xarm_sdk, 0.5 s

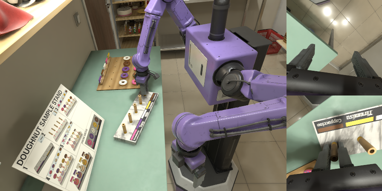R 375 -134 60, 0 0 -100, 54 84 0, 23. L 334 440 171, 0 0 -100, -34 94 0, 94. Base. Camera 472 741 780, -7 -76 -65, -98 18 -10
right.set_servo_cartesian([374.7, -133.9, 60.0, -179.9, 0.0, 147.3])
right.set_gripper_position(210)
left.set_servo_cartesian([334.1, 440.2, 170.6, 179.9, 0.0, -159.9])
left.set_gripper_position(850)
base.move(0.0, 0.0, 0.0)

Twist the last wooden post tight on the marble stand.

right.set_servo_cartesian([375.5, -134.1, 60.6, -180.0, 0.0, 221.4])
left.set_servo_cartesian([334.2, 440.1, 170.8, 179.8, 0.0, -159.9])
